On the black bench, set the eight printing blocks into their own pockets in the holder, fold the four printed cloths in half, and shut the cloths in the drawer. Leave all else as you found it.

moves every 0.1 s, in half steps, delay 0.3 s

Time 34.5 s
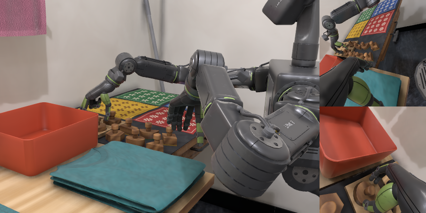C516 R446590541500600501400500494048t515515625i524578625m507578625r490540566l479539559e539559574 L523574459500600500529500404096t515512623i521394624m504394625r487393622l472396602e536548363

R554480466500488500500
R561494461500486500500
R561496461498488500500
R563498459498488498500e514504520
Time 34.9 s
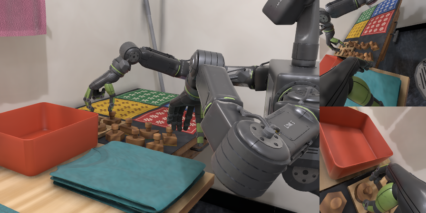C516 R452581538500600501400500490048t515515625i524578625m507578625r490540566l479539559e540555575 L523574458500600500529500404096t515512623i521394624m504394625r487393622l472396602e536548363

R563498459498488498500e516504520
R561498461500488500500e512504516
R561498459500488500500
R561498461498488498500
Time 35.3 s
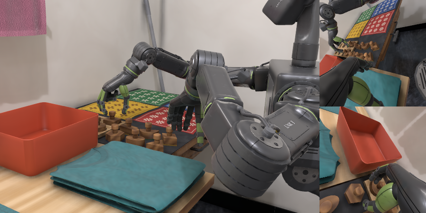C516 R465581529500600501402500481048t515515625i524578625m507578625r490540566l479539559e544557581 L523574459500600500529500404096t515512623i521394624m504394625r487393622l472396602e536548363

R563496459498486498500
R561498461500488500500
R561498461500488500500
R561498461500488498500
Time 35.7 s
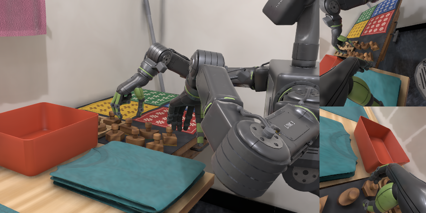C516 R479581520500600500404500472048t515515625i524578625m507578625r490540566l479539559e546559584 L523574459500600500529500404096t515512623i521394624m504394625r487393622l472396602e536548363

R561500461498488498500
R557512462498488500500
R548528469500490500500
R530542481
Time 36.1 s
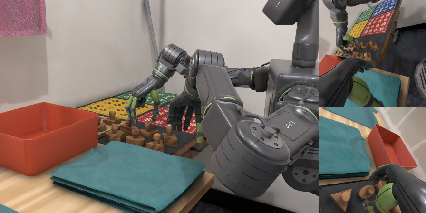C516 R492581511500600501407500463048t515515625i524578625m507578625r490540566l479539559e547560585 L523574459500600500529500404096t515512623i521394624m504394625r487393622l472396602e536548363

R513548493e509522505
R504542500
R502530502
R502516500
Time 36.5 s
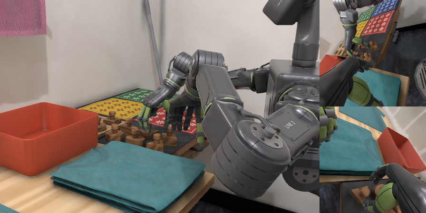C516 R501588505500600500409500458048t515515625i524578625m507578625r490540566l479539559e547564584 L523574458500600500529500404096t515512623i521394624m504394625r487393622l472396602e536548363

hold
hold
R502498498t500506500i500495500m500495500
R502496498
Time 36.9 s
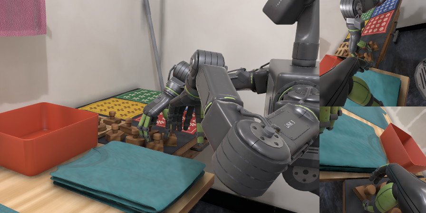C516 R501594505500600500409500458048t515515625i524578625m507578625r490540566l479539559e549567585 L523574459500600500529500404096t515512623i521394624m504394625r487393622l472396602e536548363

R504496498t500505500i500495500m500495500
Rt500505500i500495500m500495500
Rt500504500i500495500m500495500
Rt500505500i500495500m500495500
Rt500505500i500495500m500495500
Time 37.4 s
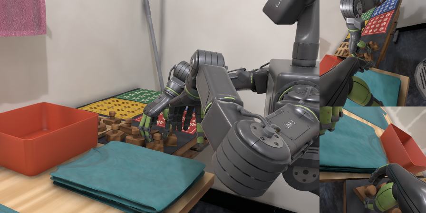C516 R501594505500600500409500458036t515521625i524572625m506572625r490540566l479539559e549567585 L523574459500600500529500404096t515512623i521394624m504394625r487393622l472396602e536548363

Rt500505500i500495500m500495500
Rt500505500i500495500m500495500
Rt500505500i500495500m500495500
Rt500500499i500495500m500500499
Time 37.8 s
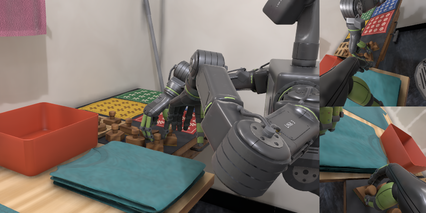C516 R501594505500600500409500458024t515527625i524566625m506566625r490540566l479539559e549567585 L523574459500600500529500404096t515512623i521394624m504394625r487393622l472396602e536548363

Rt500503499i499499500m500499499
Rt500511497i499497499m500495498
Rt501518496i499494498m499492498r500500497l501500497
Rt501518495i499493497m499492497
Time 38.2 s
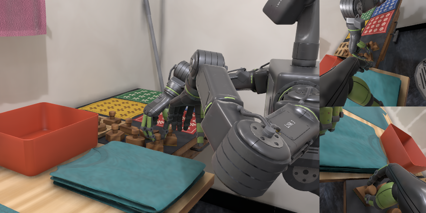C516 R501594505500600500409500458020t515527625i524561626m507564625r490540566l479539559e549567585 L523574459500600500529500404096t515512623i521394624m504394625r487393622l472396602e536548363

Rr500500497
Rm500491497r500500497l500500498
Rl500500498
R500496502r499500497l500501498
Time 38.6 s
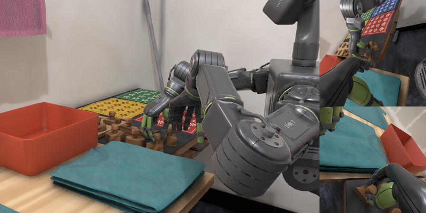C516 R501594505500600500409500458017t515530625i524561625m506563625r491540563l479539557e549567585 L523574459500600500529500404096t515512623i521394624m504394625r487393622l472396602e536548363

R500484500
R502468500r500501497l500501498
R502448500
R502436502
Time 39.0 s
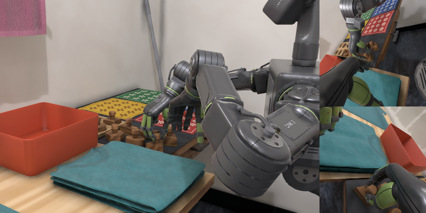C516 R501593505500600500409501458017t515530624i524561625m506563626r490540560l479540554e549567585 L523574459500600500529500404096t515512623i521394624m504394625r487393622l472396602e536548363

R497432506r500501498l500501498
R490434513
R476454529500506500500
R460478546500514500500m500491496r499501499
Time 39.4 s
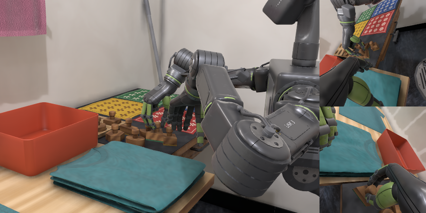C516 R501582505500600500409500458017t515530624i524561625m506563626r490541557l479541552e546562584 L523574459500600500529500404096t515512623i521394624m504394625r487393622l472396602e536548363

R453492553500516500500
R453498555500514500500
R453498555500514500500
R453498555500514500500
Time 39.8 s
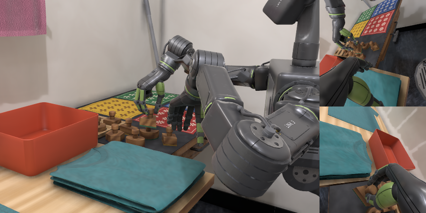C516 R494574512501600500407501464017t515530624i524561625m506563626r490542556l478541551e546556585 L523574459500600500529500404096t515512623i521394624m504394625r487393622l472396602e536548363

R453498553500514502500e507492509
R453500553500514502500
R453498553500514500500
R453496555500516500500
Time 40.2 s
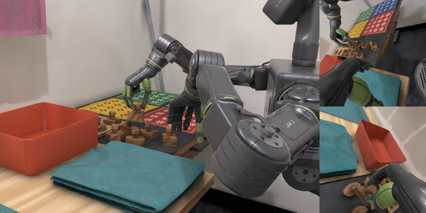C516 R483574524501600500403501474017t515530624i524561625m506563625r490543556l478542551e548556587 L523574459500600500529500404096t515512623i521394624m504394625r487393622l472396602e536548363

R455498553500516502500i498493498
R453498553502514502500t502518495i498492498m499490496
R453498553502514502500
R453498553500514502500t502519494
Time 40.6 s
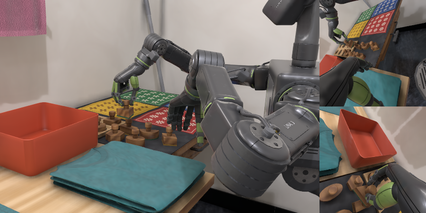C516 R472574536501600500401501486017t515530624i524561625m506563625r490543556l478542551e548555587 L523574459500600500529500404096t515512623i521394624m504394625r487393622l472396602e536548363

R453498553500514500500t501520494i498491497m500489496
R453498553500514500500t501521493i498490496m500488495
R453498553500514502500
R455498553502514502500
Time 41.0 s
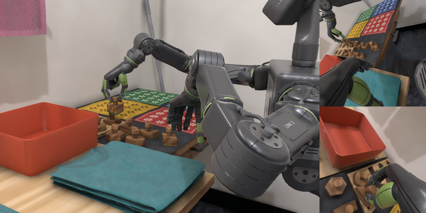C516 R461574547501600500400501496016t515531625i524561625m505563625r490543556l478542551e547554586 L523574459500600500529500404096t515512623i521394624m504394625r487393622l472396602e536548363

R453498553502516500500
R453500553500516500500
R456510551500514502500
R462524546502512502500
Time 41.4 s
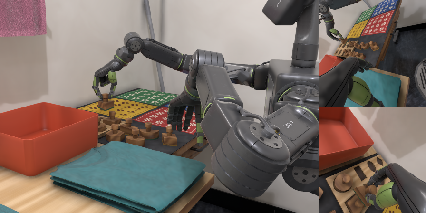C516 R450574559501600500400501507016t515531625i523561625m505563625r490543556l478542551e543552581 L523574459500600500529500404096t515512623i521394624m504394625r487393622l472396602e536548363

R474536531502508502500
R484544518
R493540511t501518494i499492498m500490496r500501500
R497528506t500515495i499493498m501491496
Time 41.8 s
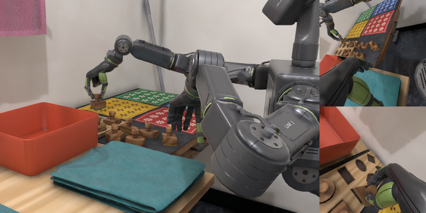C516 R441578569501600500401501517016t515531625i523561625m505563625r490543556l478542551e538549574 L523574459500600500529500404096t515512623i521394624m504394625r487393622l472396602e536548363

R500512502
R502504500m500491496
hold
hold
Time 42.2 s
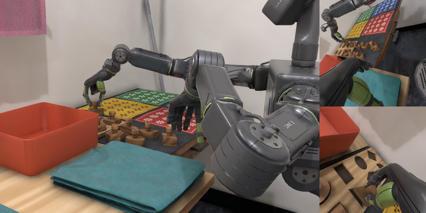C516 R439586571500600500402500517017t515530625i524561625m506563625r490543556l478542551e537553572 L523574459500600500529500404096t515512623i521394624m504394625r487393622l472396602e536548363

hold
R504500498
R505504495502498500500
R503506494504496500500e503498504
R502504496
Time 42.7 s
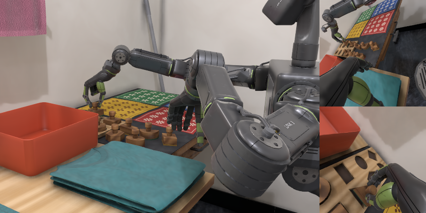C516 R439586571500600500402500517017t515530624i524561625m506563625r490543556l478542551e537553572 L523574459500600500529500404096t515512623i521394624m504394625r487393622l472396602e536548363

R502502500500500502500
R502504500
R502506500
R502506500
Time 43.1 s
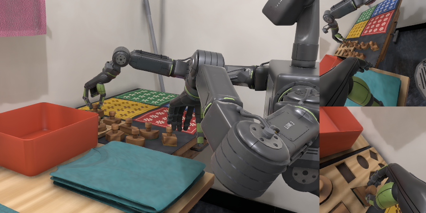C516 R439588570500600502401500516017t515530624i524561625m506563625r490543556l478542551e538553573 L523574459500600500529500404096t515512623i521394624m504394625r487393622l472396602e536548363

R502506500
R502506500
R502508500
R502508500
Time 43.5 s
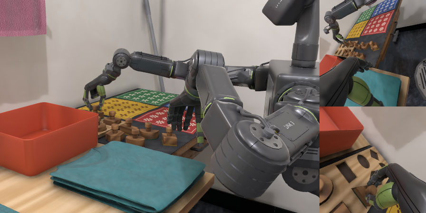C516 R439589570500600501401499516017t515530624i524561625m506563625r490543556l478542551e538554573 L523574459500600500529500404096t515512623i521394624m504394625r487393622l472396602e536548363

R502506500
R502504500
R504506500
Rt502518494m500490496
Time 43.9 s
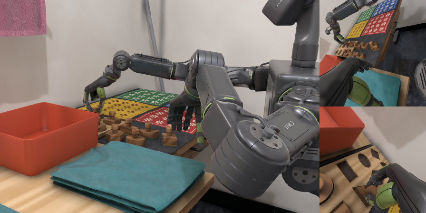C516 R439591570500600501401499516017t515530624i524561625m506563625r490543556l478542551e538556573 L523574459500600500529500404096t515512623i521394624m504394625r487393622l472396602e536548363

R502498500500500500500t502520494i499492497m500489496
Rt502522493i498490497m500488495
hold
hold
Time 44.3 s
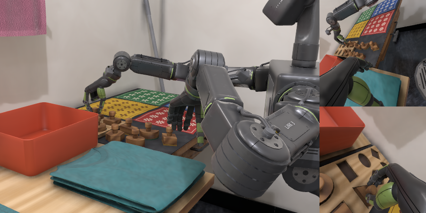C516 R439592570499600501401499516016t515530624i524561625m506563625r490543556l478542551e539556574 L523574459500600500529500404096t515512623i521394624m504394625r487393622l472396602e536548363

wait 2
Rt502520493
Rt501510497i499496498m500494498
R502500500500500498500t500499500i500501500m500501500
Rt500498500i500502500m500502500
Rt500496500i500504500m500504500
Rt500489500i500513500m500511500r500498502l500499502
Rt500487500i500517500m500515500r500499504l500499503
